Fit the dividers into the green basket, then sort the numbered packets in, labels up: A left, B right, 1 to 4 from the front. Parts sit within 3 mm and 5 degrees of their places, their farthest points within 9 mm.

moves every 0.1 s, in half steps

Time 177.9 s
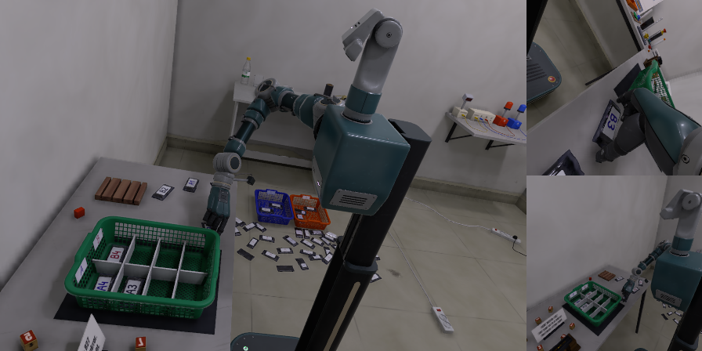C529 R495692488471595491528499404072t515488623i515605623m506543574r490541566l479539559e528599575

hold
hold
hold
hold
R502498498
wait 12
Rt500506502i500494502
Rt500514502i500486502
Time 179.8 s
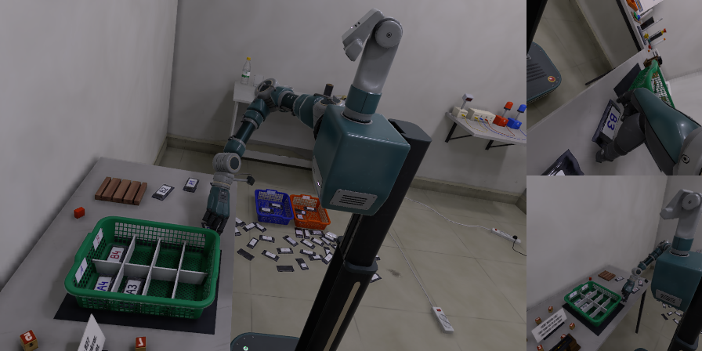C529 R495692488471595491528500404070t515489623i515604624m506543574r490541566l479539559e528599575

Rt500517501i500483501
Rt500513500i500488500
Rt500501501i500499501
Rt501503502i501496502m500500498r500500498l500500499
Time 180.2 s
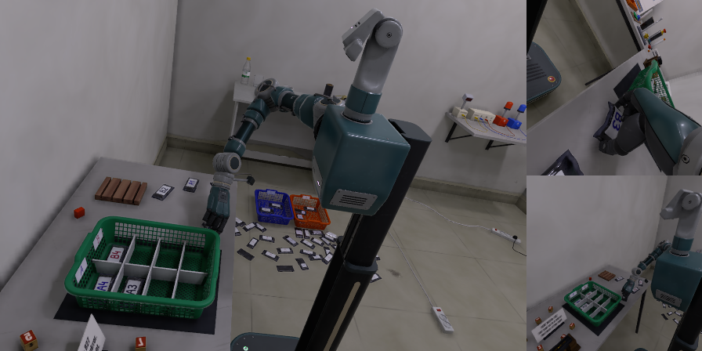C529 R495692487471595491528499404049t515503624i515591625m506543574r490541566l479539559e528599575

Rt500502501m500500497r500500497l500500498
Rt500507500i500492500m500500497l501500497
Ri500493500m500500497r500500498l501501498
Rt500505500r500500498l500501498
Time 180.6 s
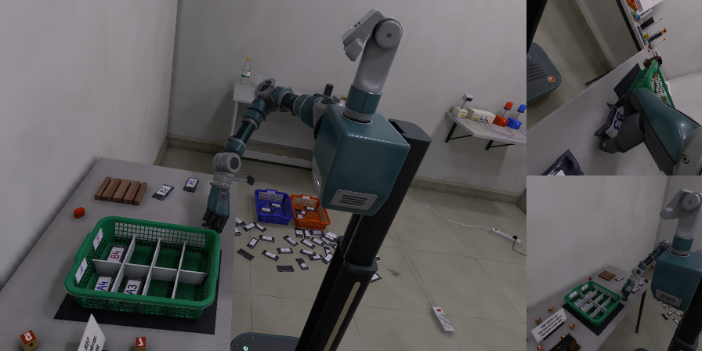C529 R495692488471595491528500404045t515505625i515587626m506543571r490541563l479539557e528599575

R501498496t500506500i500495500m500500498
R501496496t500507500i500494500m500500498r499501498l500500498
R502494498t501508499i501492499m500500497r499501498
Rt500509499i501491499r500501498l500501498
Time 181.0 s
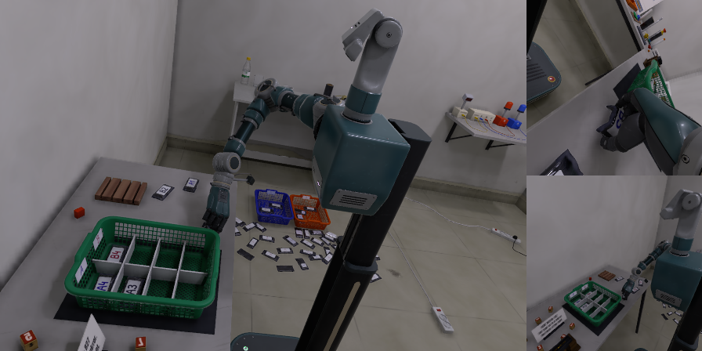C529 R495691487471595491528500404037t515511625i515582626m506543568r490541560l479540554e528599575

R504496497t500512498i501488498m500501498r500501498
Rt500515498i501486498m500501498r500501498
R502496498t500513498i500487498m500501498r500501498l500501498
Rt500507499i500492499m500501498r500501498
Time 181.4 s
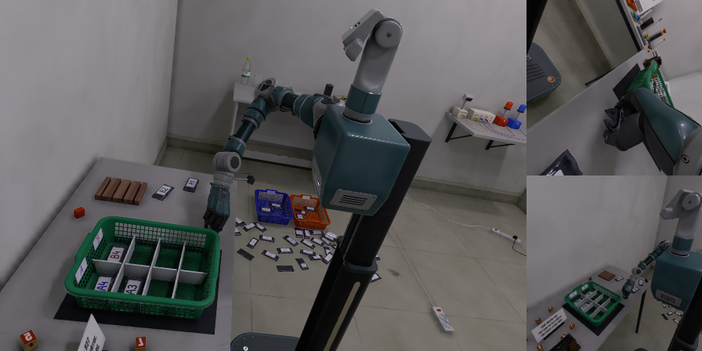C529 R495691487471595491528500404018t515524623i516569624m506545565r490543558l478541553e529599575

Rt500502500i500497500
Rt500499501i500500501m500500501l501499500
Rm500499502r500499502l501499502
Rm500499503r500498503
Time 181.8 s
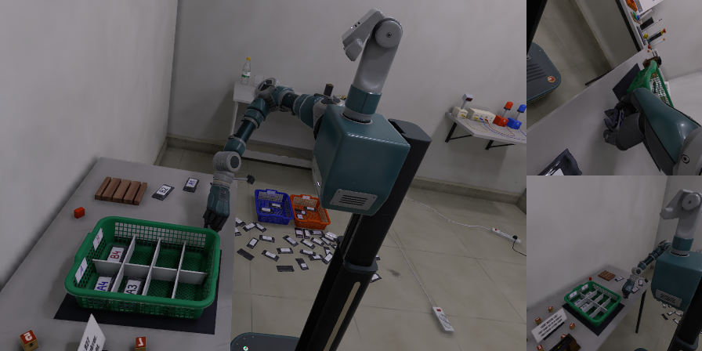C529 R495691488471595491528500404020t515522624i516570625m506545565r490543557l478541552e529599575

Rm500499504r500498503l500499503
Ri500498500r500499503l500499503
Rt500501500i499499500m500500503
Rm500500503r500500502l501500502
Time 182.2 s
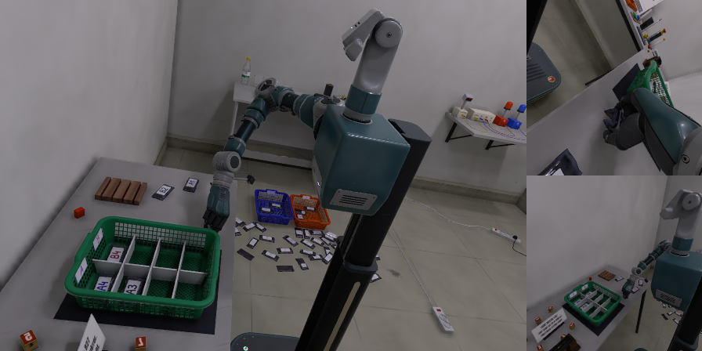C529 R495691488471595491528500404021t515522624i515571626m506544568r490541561l478540556e529599575

Rm500500503r500500502l501500502
R504498497i500498499m500500503
R504484497r500500502
R502464498m500500503
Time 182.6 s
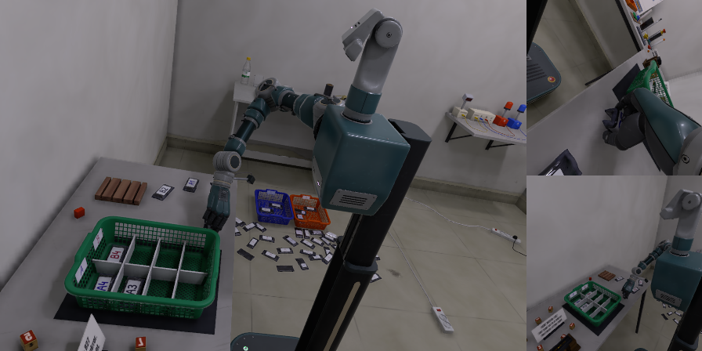C529 R495690488471595491528499404023t515520625i515573626m506543570r490541564l479540558e529599575

R502438498l500500501e517468513
R501418496
R494402489500502500500t499502500
R484396478500504500500
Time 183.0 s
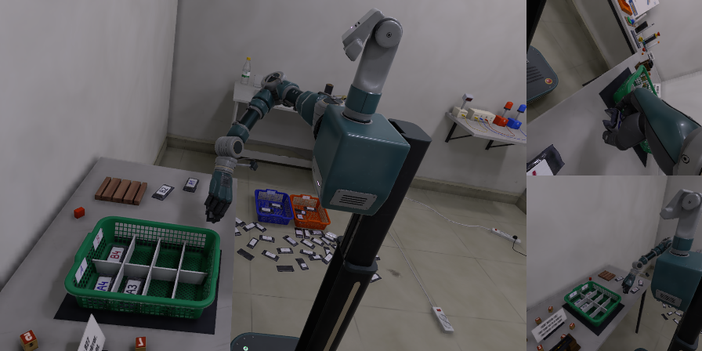C529 R495677487470595491528499404023t515520625i515573626m506543571r490541565l479540558e533592578

R462414458500506500500
R442442435500510500500
R427472419500512498500e408488447
R420490414498514500500
